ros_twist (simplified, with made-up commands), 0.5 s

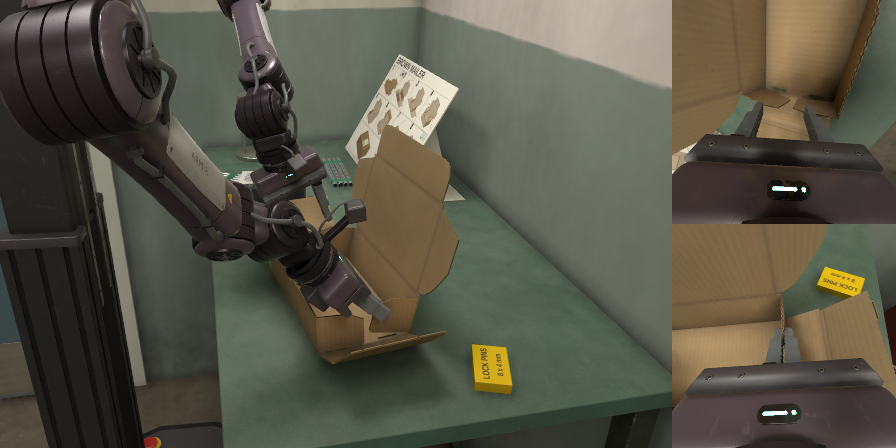R 356 -173 53, 69 16 -71, 22 -98 0, 3. L 277 59 84, 34 8 -94, -91 -22 -35, 59. Base. Camera 203 -883 532, 12 90 -43, 99 -13 1

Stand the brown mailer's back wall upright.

right_twist: {linear: {x: -0.001, y: -0.001, z: 0.009}, angular: {x: 0.00, y: 0.00, z: 0.00}}
right_gripper: {position: 0.000}
left_twist: {linear: {x: 0.013, y: 0.002, z: -0.016}, angular: {x: -0.13, y: 0.54, z: 0.02}}
left_gripper: {position: 0.060}
cmd_vel: {linear: {x: 0.000, y: 0.000}, angular: {z: 0.000}}
